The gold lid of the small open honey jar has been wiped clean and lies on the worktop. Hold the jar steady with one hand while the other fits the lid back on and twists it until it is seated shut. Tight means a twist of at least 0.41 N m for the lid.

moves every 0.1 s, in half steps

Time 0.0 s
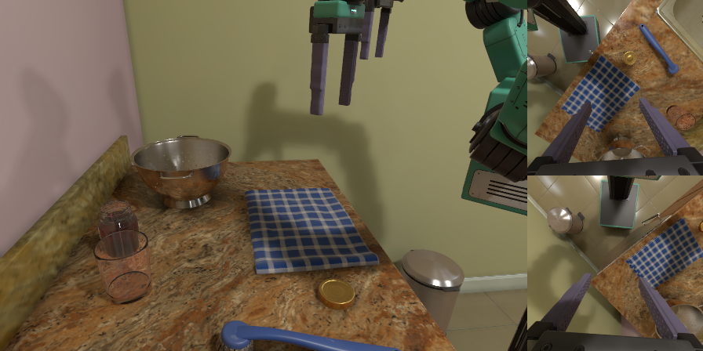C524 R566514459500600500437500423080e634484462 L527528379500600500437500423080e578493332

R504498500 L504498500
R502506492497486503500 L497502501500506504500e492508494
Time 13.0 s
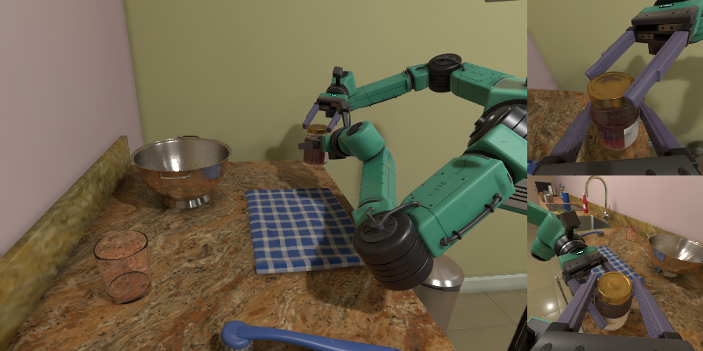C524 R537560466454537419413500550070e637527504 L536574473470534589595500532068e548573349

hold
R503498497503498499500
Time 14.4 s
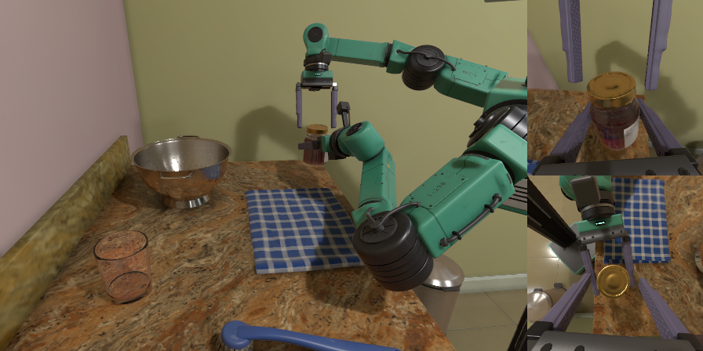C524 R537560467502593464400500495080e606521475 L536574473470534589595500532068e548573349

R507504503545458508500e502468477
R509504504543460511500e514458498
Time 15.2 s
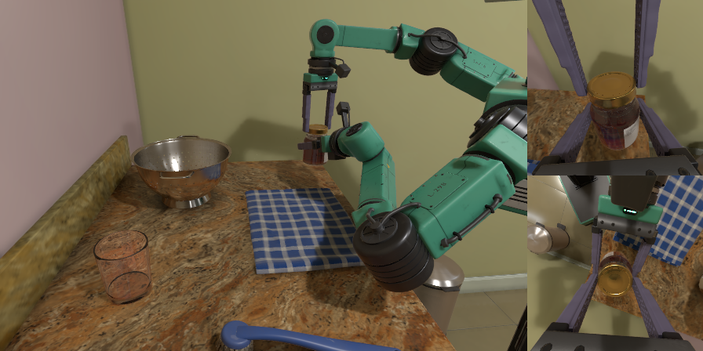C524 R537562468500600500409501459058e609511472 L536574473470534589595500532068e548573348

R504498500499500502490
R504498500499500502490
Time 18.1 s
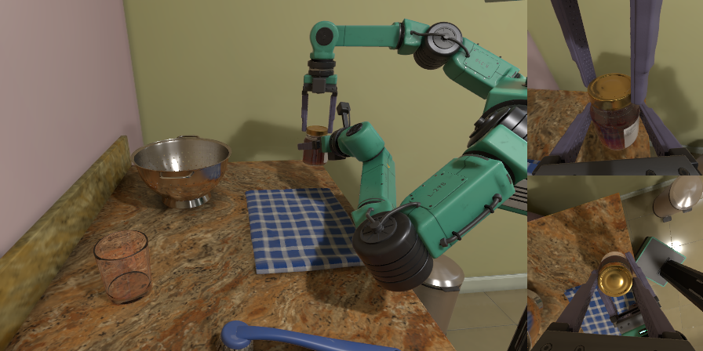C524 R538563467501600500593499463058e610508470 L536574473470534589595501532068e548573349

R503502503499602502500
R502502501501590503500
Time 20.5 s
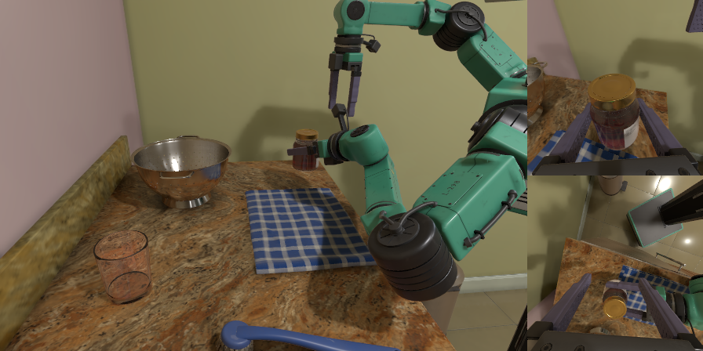C524 R554548465499600501532501405080e626495477 L525573458452534581586500551068e550566337

R548496491 L431494411500462500500e513448449
R521498497 L432494409499462502500e511430452
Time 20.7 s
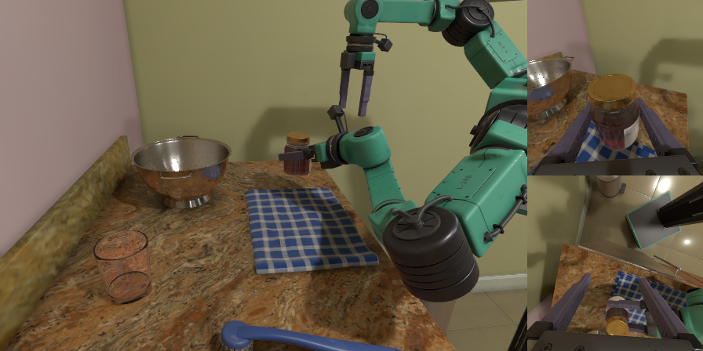C524 R559548464499600501532501405080e631494479 L517572448442535573578499562068e552560331

L433494407499462502500e504390458
L435492408499462502500e499348473
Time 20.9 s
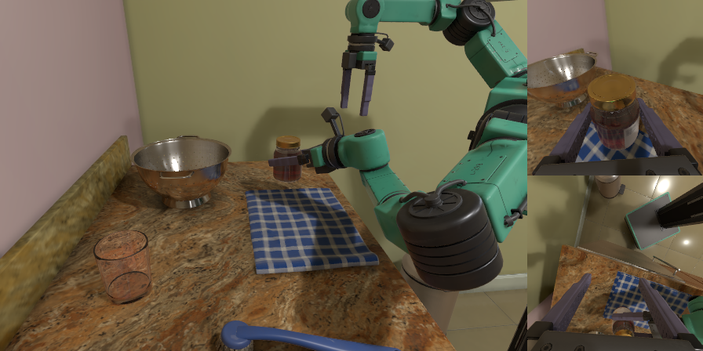C524 R560548464500600500532500405080e631493479 L510572438432535564569500573068e553548326

L438490410499462502500e505356494
L436486406499460502500
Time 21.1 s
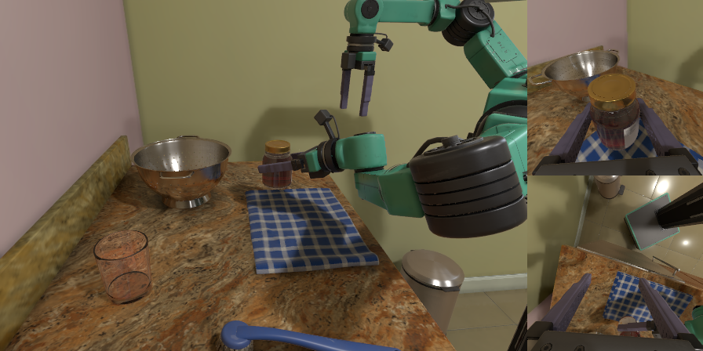C524 R559548464500600500532500405080e631493479 L503572429424534555558500581068e553532326

L435490403500460500500
L434490401500460500500
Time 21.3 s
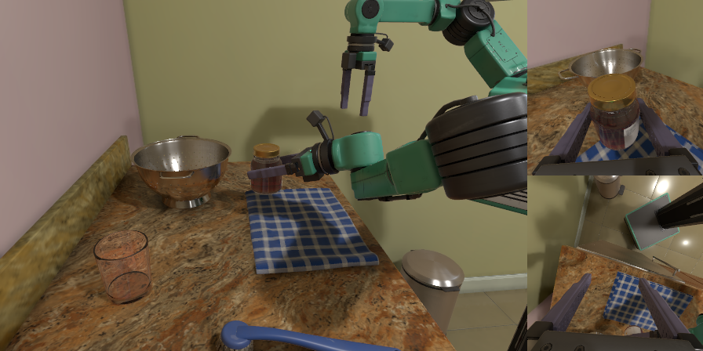C524 R560548464500600500532500405080e631493479 L498571422418535546549500587068e555524325

L435490402499462502500
L435490402499462502500
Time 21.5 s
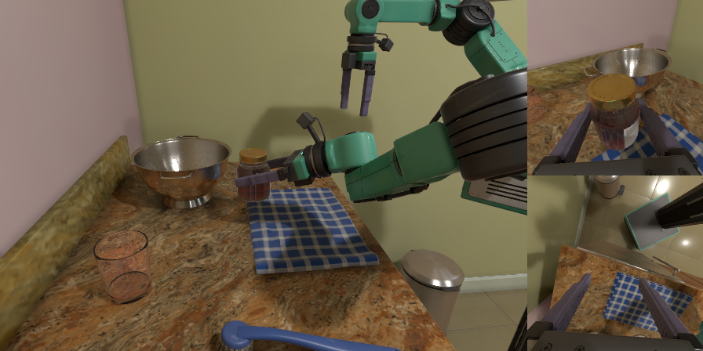C524 R560548464500600500532500405080e631493479 L489571409412535532534500594068e558519325

L431492406499462502500
L425494415499464502500
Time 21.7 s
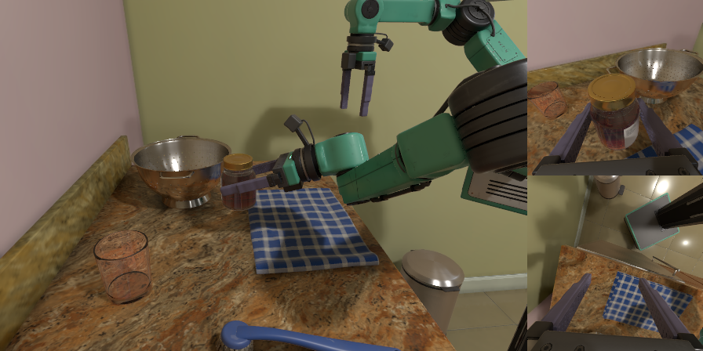C524 R560548463500600500532500405080e631493479 L481570399408535519520500598068e559518325

L416500428499470502500
L408504446501478503500
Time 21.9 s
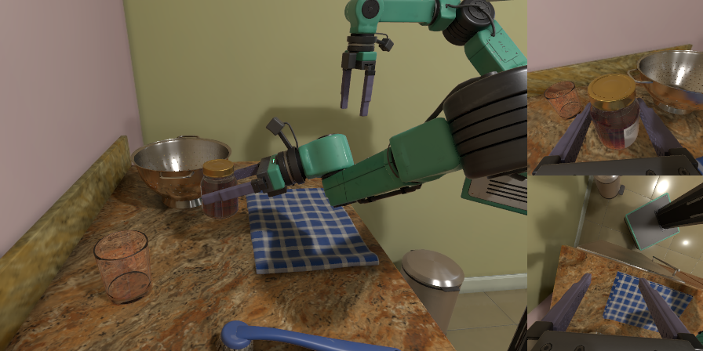C524 R560548464500600500532500405080e631493479 L472571391407534509509500600068e557521325

L406506465501486503500
L408508479500492500500
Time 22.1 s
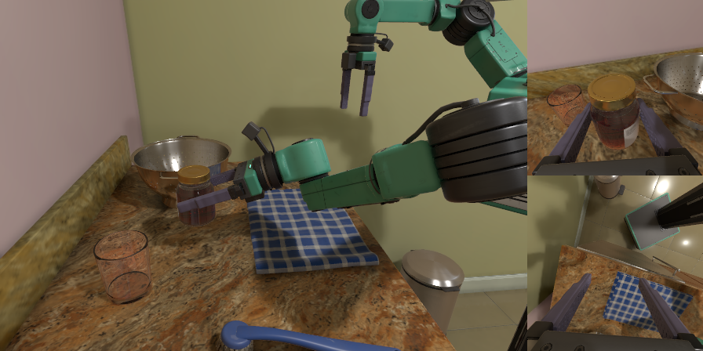C524 R559548464500600500532500405080e631493479 L461572387406534504504500600068e554528325

L412510486500494500500e482656516
L417512488e485654537
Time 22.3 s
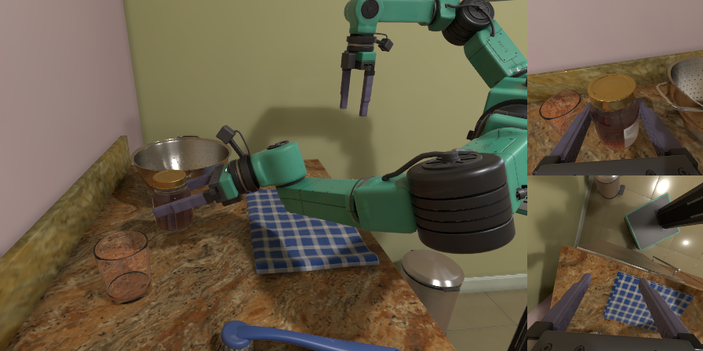C524 R559548464500600500532500405080e631493479 L450574385406535501501500600068e552545327

R506498501 L423510500
L428510502
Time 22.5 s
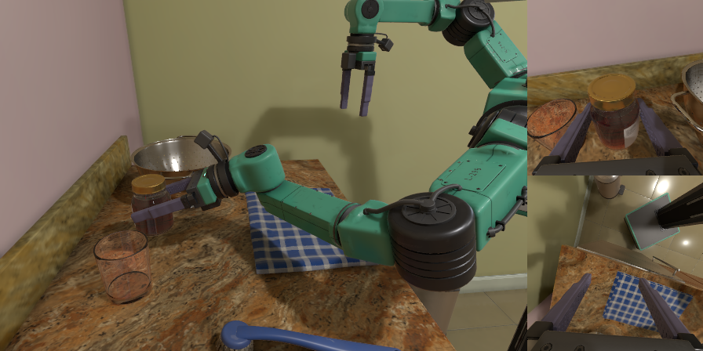C524 R559548463500600500532500405080e631494479 L441576385406535501501500600068e550557332

L436510505
L446512503
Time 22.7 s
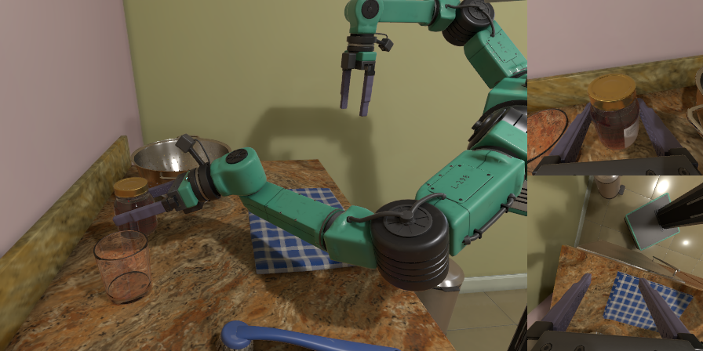C524 R560548464500600500532500405080e631494479 L435577386406535501501500600068e547562339

L457518502
L471526500
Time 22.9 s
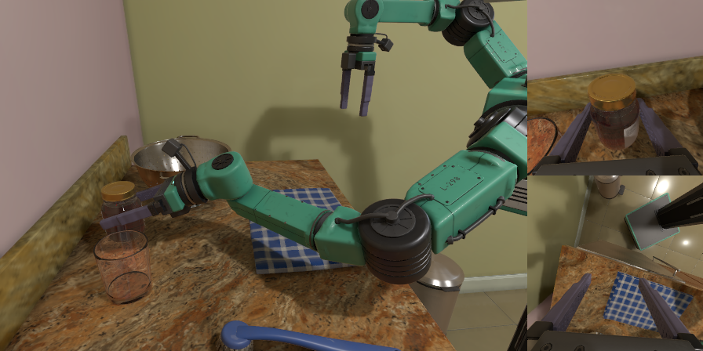C524 R560548464500600500532500405080e631493479 L428580386406535501501500600068e546565344

L487530500
L498528499
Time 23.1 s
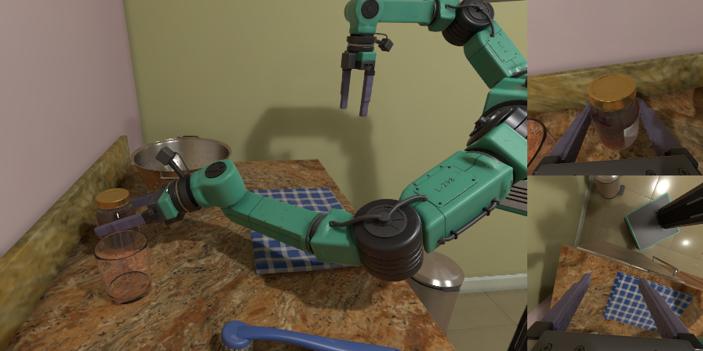C524 R559548464500600500532500405080e631493479 L425584386406534501501500600068e545567347

L504522500
L506516501
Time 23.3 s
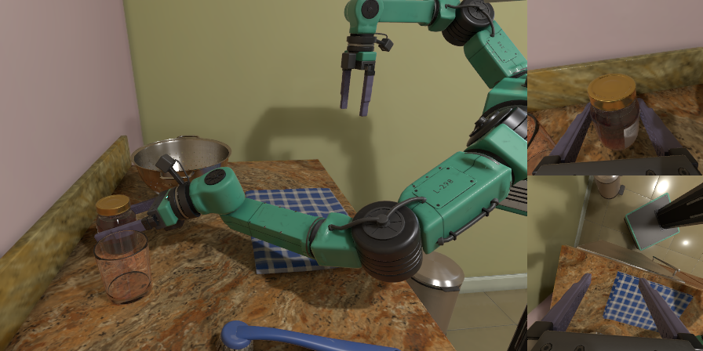C524 R560548464500600500532500405080e631493479 L425587386406534501501500600068e545568348

L504508500
L504500500
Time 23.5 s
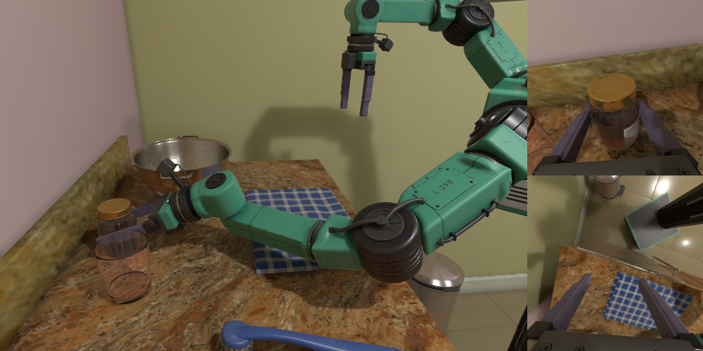C524 R560548464500600500532500405080e631493479 L425589386406534501501500600068e546568348

hold
hold
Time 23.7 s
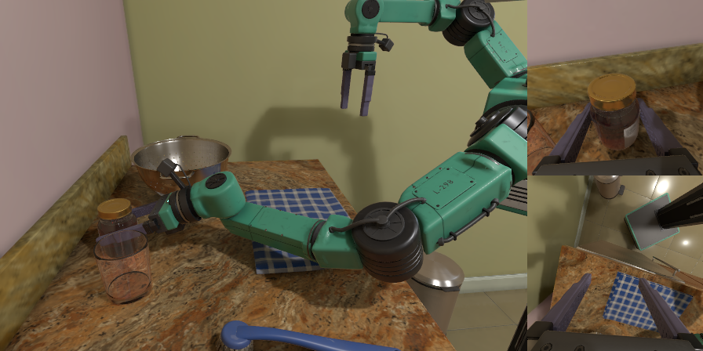C524 R560548464500600500532500405080e631494479 L425589386406534501501500600068e546568348

hold
hold
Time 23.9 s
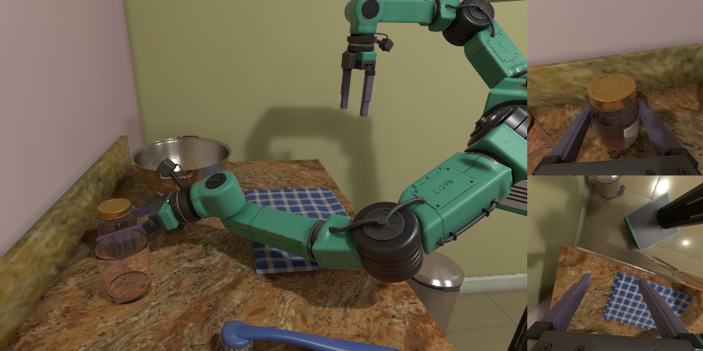C524 R560548464500600500532500405080e631494479 L425589386406534501501500600068e546568348

R506498501
hold
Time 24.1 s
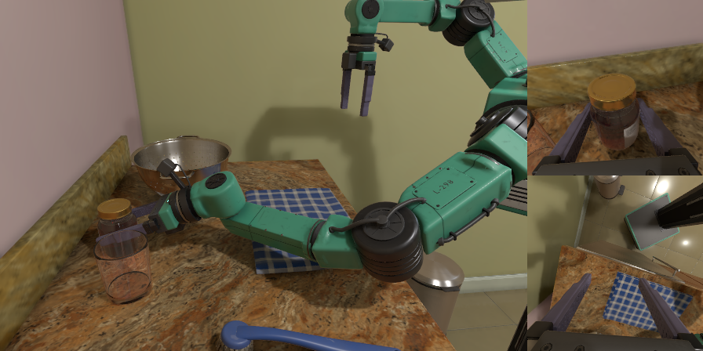C524 R560548464500600500532500405080e631493479 L425589386406534501501500600068e546568348

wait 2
L504496500
R504498502
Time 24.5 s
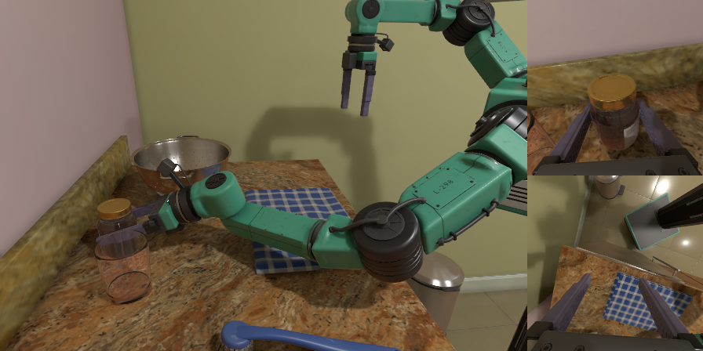C524 R560548464500600500532500405080e631493479 L425589386406534501501500600068e546568348

hold
hold
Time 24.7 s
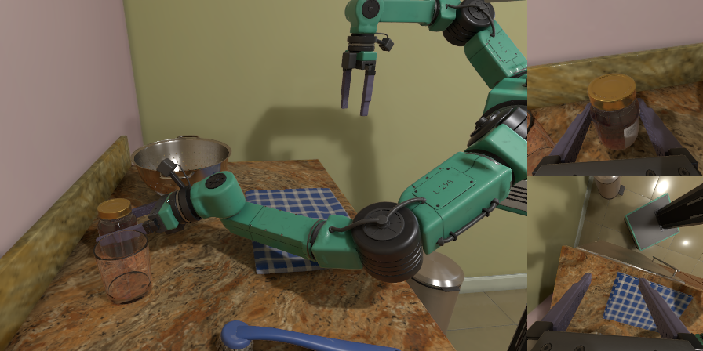C524 R560548464500600500532500405080e631493479 L425589386406534501501500600068e546568348

L503496499500500500511
hold
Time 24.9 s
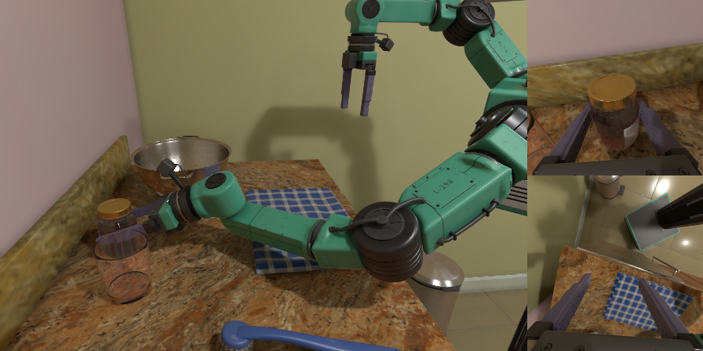C524 R560548464500600500532500405080e631493479 L425589386406535501501500600068e546568348

hold
hold
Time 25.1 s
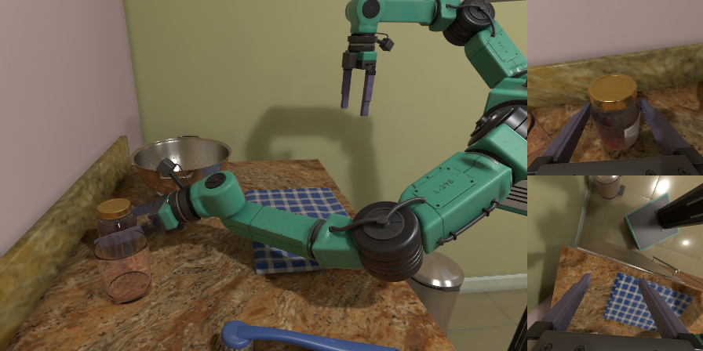C524 R560548464500600500532500405080e631493479 L425589386406535501501500600079e546568348

L509496500
L522490499
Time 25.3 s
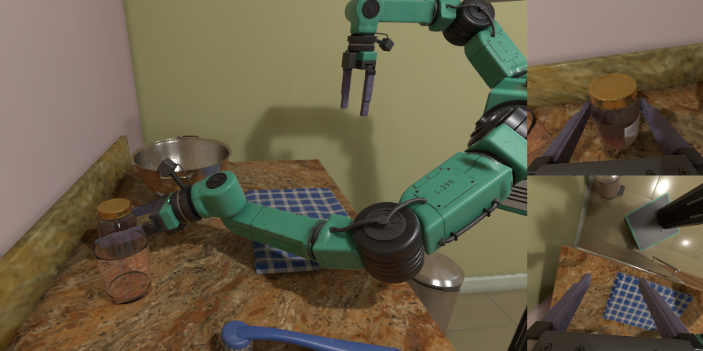C524 R560548464500600500532500405080e631494479 L426589386406535501501500600079e546568348

L540482499
L558474498
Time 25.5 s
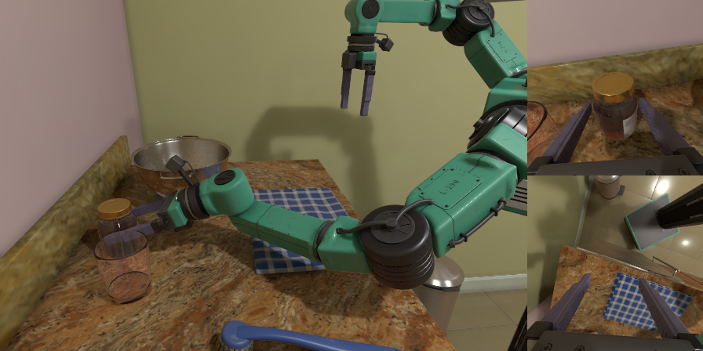C524 R560548464500600500532500405080e631494479 L431587386406534501501500600079e547567344

L572466498
L579462497
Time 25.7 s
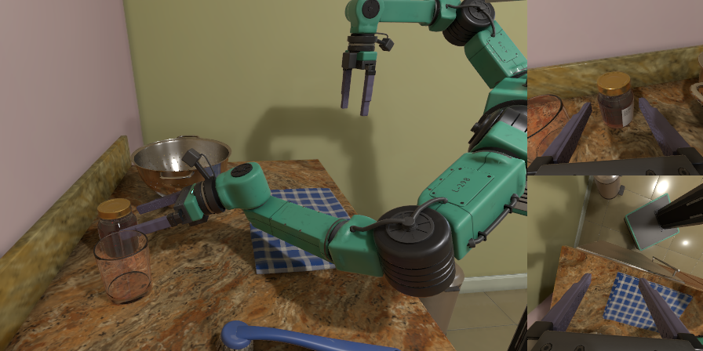C524 R560548464500600500532500405080e631494479 L439583386406534501502500600079e549564337

L578462499
L566470500
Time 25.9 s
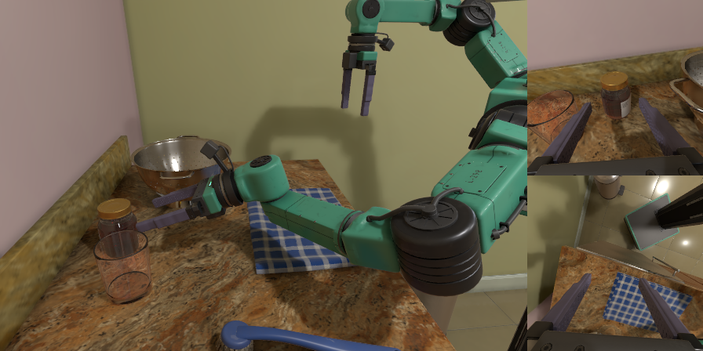C524 R560548464500600500532500405080e631494479 L447579386406534502502500600079e551557330

L548478500
L526488501
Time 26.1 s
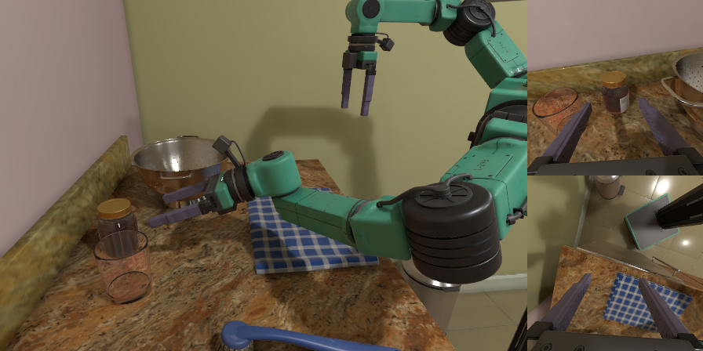C524 R560548464500600500532500405080e631494479 L451577386406534501502500600079e552550327

L509494500
hold
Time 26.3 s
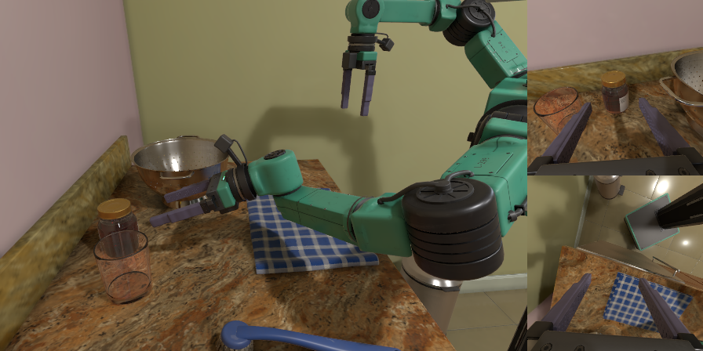C524 R560548464500600500532500405080e631494479 L451577386406534501501500600079e552548327

hold
hold
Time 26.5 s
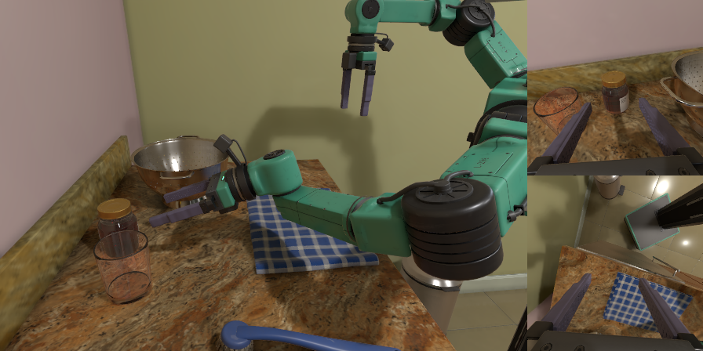C524 R560548464500600500532500405080e631494479 L451577386406534501501500600079e552548327

hold
hold
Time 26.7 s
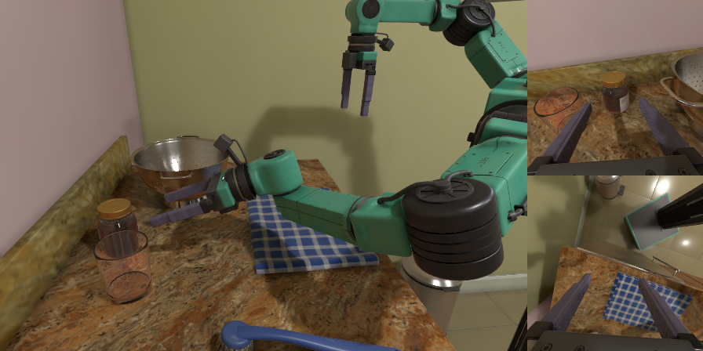C524 R560548464500600500532500405080e631494479 L451577386406534501501500600079e552548327

hold
hold
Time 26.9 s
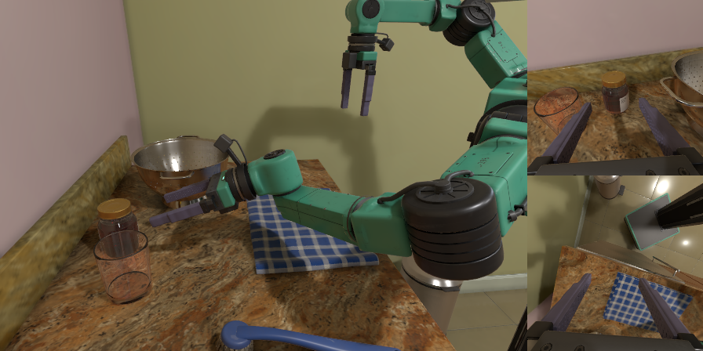C524 R560548464500600500532500405080e631494479 L451577386406534501501500600079e552548327

hold
hold
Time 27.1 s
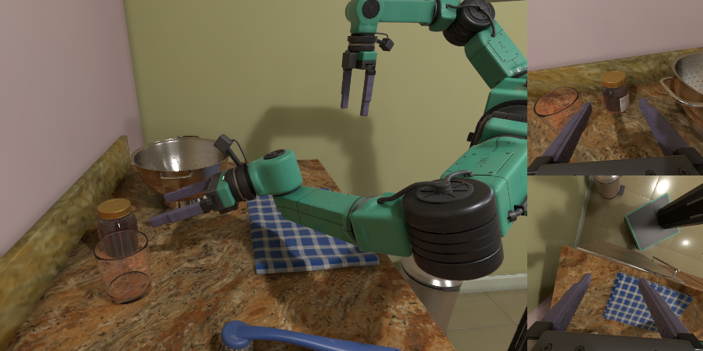C524 R560548464500600500532500405080e631494479 L451577386406534501501500600079e552548327

done
